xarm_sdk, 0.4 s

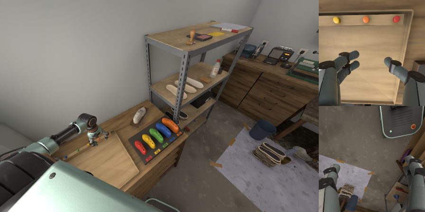R 181 -279 937, 1 -10 -99, 15 98 -10, 126, tips 0 -75 146, 12 74 147, -12 74 147. L 338 548 938, -3 3 -100, 82 -57 -4, 50, tips 0 34 146, 12 -33 147, -12 -33 147. Base. Camera 126 30 1680, 65 24 -72, 35 -94 0
right.set_servo_cartesian([181.4, -279.5, 937.4, -174.4, 1.4, 171.5])
right.set_gripper_position(850)
right.move_thumb(0.0, -74.9, 145.6)
right.move_index(11.5, 73.7, 146.7)
right.move_middle(-11.5, 73.7, 146.7)
left.set_servo_cartesian([337.8, 548.5, 938.0, -177.7, -0.8, 55.5])
left.set_gripper_position(335)
left.move_thumb(0.0, 33.6, 145.8)
left.move_index(11.5, -33.1, 146.7)
left.move_middle(-11.5, -33.1, 146.7)
base.move(0.0, 0.0, 0.0)

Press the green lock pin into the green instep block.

right.set_servo_cartesian([181.3, -279.3, 937.4, -174.5, 1.4, 171.5])
right.move_index(11.5, 73.6, 146.8)
right.move_middle(-11.5, 73.6, 146.8)
left.set_servo_cartesian([273.2, 648.6, 935.2, -175.9, -0.3, 58.3])
left.move_thumb(0.0, 33.9, 145.4)
left.move_index(11.5, -32.8, 146.6)
